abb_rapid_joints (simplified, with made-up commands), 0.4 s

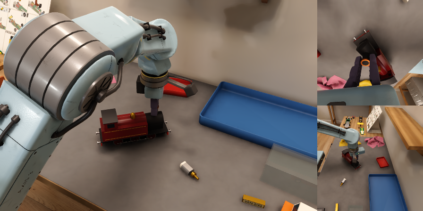R joints 43 33 48 94 -49 78 -122, 561 -99 98, 0 -1 -100, -93 -38 1, 19. Torso joints 356. Base. Camera 56 -373 563, 70 36 -62, 47 -88 2
MoveAbsJ [43.1,32.8,48.3,93.7,-48.8,77.9,-122.1], v10, fine, tool0;
g_MoveTo 18.6;
Set_torso [355.9];
Set_base [0.0,0.0,0.0];

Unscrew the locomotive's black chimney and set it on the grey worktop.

MoveAbsJ [43.9,33.3,49.5,93.6,-49.8,78.0,-129.6], v20, fine, tool0;
g_MoveTo 33.6;
Set_base [0.0,0.1,0.0];
